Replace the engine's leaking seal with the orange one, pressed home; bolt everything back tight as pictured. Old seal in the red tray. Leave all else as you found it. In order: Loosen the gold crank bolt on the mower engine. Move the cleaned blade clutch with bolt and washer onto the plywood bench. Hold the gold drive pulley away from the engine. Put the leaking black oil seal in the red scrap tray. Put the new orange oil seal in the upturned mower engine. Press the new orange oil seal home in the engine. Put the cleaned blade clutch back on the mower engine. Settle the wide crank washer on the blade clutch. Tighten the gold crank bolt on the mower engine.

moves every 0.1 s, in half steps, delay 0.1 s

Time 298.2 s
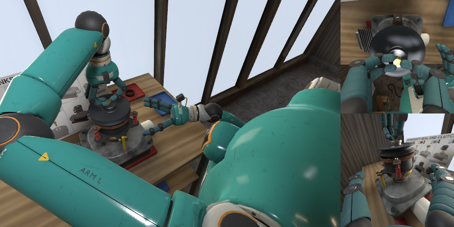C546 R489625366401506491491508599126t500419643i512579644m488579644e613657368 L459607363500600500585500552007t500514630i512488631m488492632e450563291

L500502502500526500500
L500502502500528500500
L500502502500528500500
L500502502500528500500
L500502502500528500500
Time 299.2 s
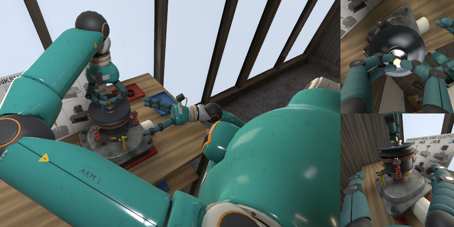C546 R489625366401506491491508599126t500419643i512579644m488579644e613657368 L459607363500600500600500504007t500514630i512488631m488492632e450564291

L501502502500528500500
L501502502500528500500
L501502502500526498500
L501502502500526498500
L501502502500528500500
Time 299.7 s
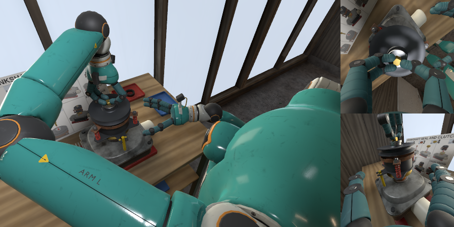C546 R489625366401506491491508599126t500419643i512579644m488579644e613657368 L459607363500600500598500478007t500514630i512488631m488492632e450564291

L501502502500528500500
L501502502500528500500
L501502502500528500500t500476481i500525482
L501502502500528500500
L501502502500526500500
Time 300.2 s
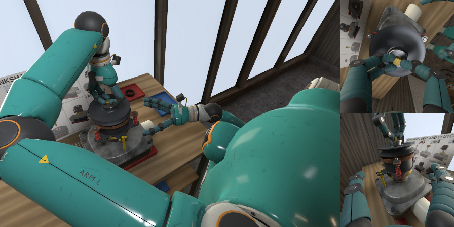C546 R489625366401506491491508599126t500419643i512579644m488579644e613657368 L459607363500600500589500454007t500514630i512488631m488492632e450565291

L501502502498520500500
L501502502498514500500
L501502502500512500500
L501502502502510500500
L500500500500500500500
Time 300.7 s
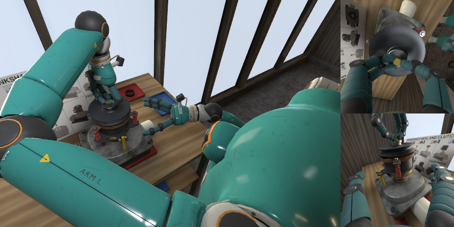C546 R489625366401506491491508599126t500419643i512579644m488579644e613657368 L459607363500600500580500440007t500514630i512488631m488492632e450565291

hold
hold
hold
hold
L500500500500506500500
L500500500500514500500
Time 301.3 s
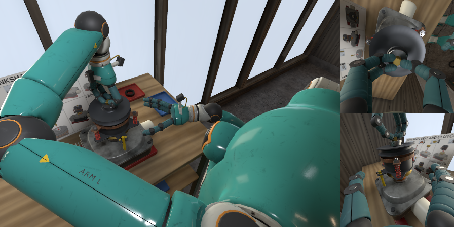C546 R489625366401506491491508599126t500419643i512579644m488579644e613657368 L459607363500600500580500440007t500514630i512488631m488492632e450565291

L500500500500516500500
L500500500500516500500
L500500500500518500500
L500500500500518500500
L500500500500518500500
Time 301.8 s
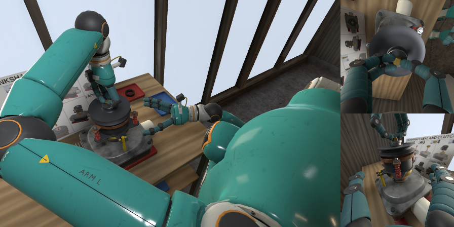C546 R489625366401506491491508599126t500419643i512579644m488579644e613657368 L459607363500600500572500430007t500514630i512488631m488492632e450565291

L500500500500516500500
L500500500500510500500i500525481
hold
hold
R512500509 Lt500486491i500514491m500512492
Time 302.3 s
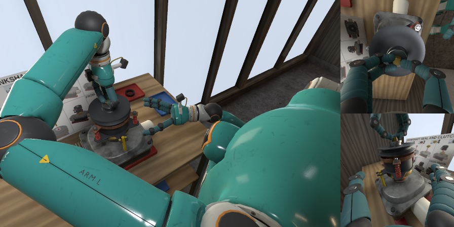C546 R489625366401506491491508599126t500419643i512579644m488579644e613657368 L459607363500600500564500423007t500514630i512488631m488492632e450565291

R524500518 Lt500500501i500501500m500501500
R532500522 Lt500502500i500499500m500498500
R533500523 L500500500500502500500t500503500i500497500m500497500
R533500523 Lt500504500i500496500m500495500
R532500522 L500498502t500507499i500492499m500488499
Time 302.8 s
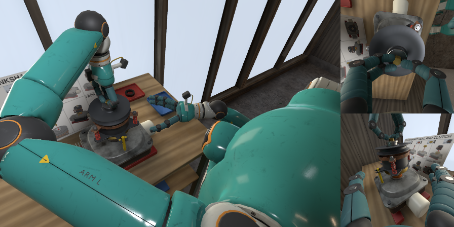C546 R495625370401506491492508599126t500419643i512579644m488579644e620655372 L459607363500600500564500423010t500516630i512487632m488491632e450565291

R532498522 L501480502t500513499i500486499m500479498e504478501
R532500522 L500458500t500517503i500479505m500475503e506458500
R532500522 L499444496t500517511i500479514m500474515e507456496
R532500522 L497444487502500500500t500520515i500478514m500483514e503456486
R530500522 L494448468508500500500e493458453
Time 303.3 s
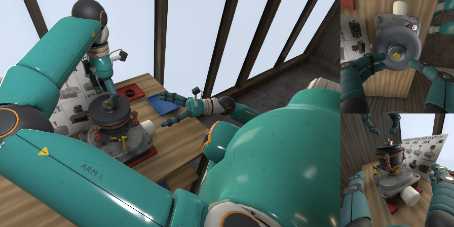C546 R504625377401506491492508599126t500419643i512579644m488579644e631650378 L459599363500600500564500423052t500534634i512466638m488464637e451558291

R526500519 L489460444513500499500m500495503e481472421
R514500510 L486470422517500498500
R504502501 L486484414521500499500
L485484410523500500500t500501500
L485484410521500499500
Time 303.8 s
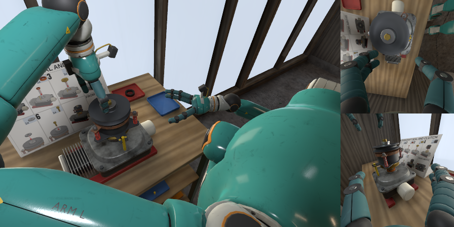C546 R509625380401506491491509599126t500419643i512579644m488579644e638645382 L456589347499599514563511424080t500548645i512452646m488452646e447553269

L487486412519500499500
L488486417519500499500
L488488431515500500500
L492492451511500499500
L496496476
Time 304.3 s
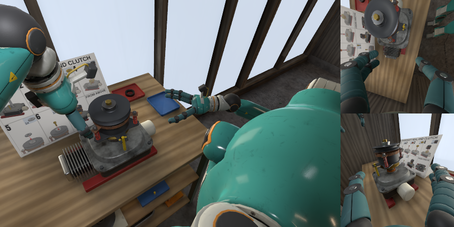C546 R509625380401506491491508599126t500419643i512579644m488579644e638645382 L453585325499595532563525427081t500550646i512452646m488452646e450553236

hold
L498500501500500500500
hold
hold
hold
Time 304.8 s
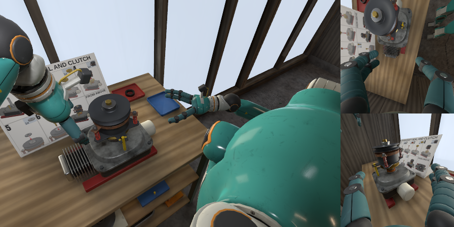C546 R509625380401506491492509599126t500419643i512579644m488579644e638645382 L452585322499594534563527427081t500550646i512452646m488452646e452553231

hold
hold
hold
hold
hold
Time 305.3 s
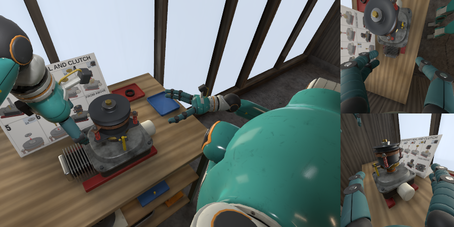C546 R509625380401506491492509599126t500419643i512579644m488579644e638645382 L452585322499594534563527427081t500550646i512452646m488452646e452553231

hold
hold
hold
hold
hold
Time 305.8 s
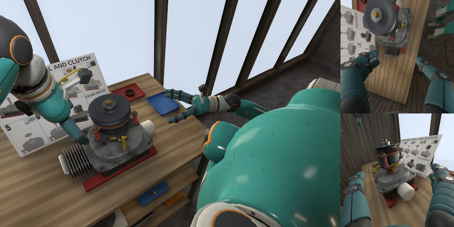C546 R509625380401506491492509599126t500419643i512579644m488579644e638645382 L452585322499594534563527427081t500550646i512452646m488452646e452553231

done
